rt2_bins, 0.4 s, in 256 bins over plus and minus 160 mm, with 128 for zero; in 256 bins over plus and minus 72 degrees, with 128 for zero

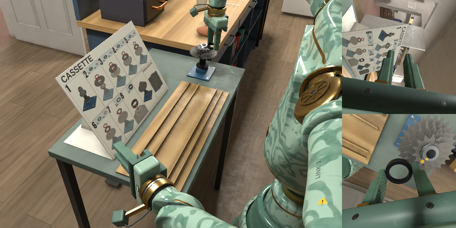R 439 -337 167, -1 0 -100, 68 -74 -1, 43. L 439 354 229, 88 -47 -1, 0 -1 100, 17. Base. Camera 152 741 734, 30 -70 -64, -92 -40 1

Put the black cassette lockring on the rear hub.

0 136 122 128 128 128 171 166 128 128 128 128 128 128 215 128 128 128
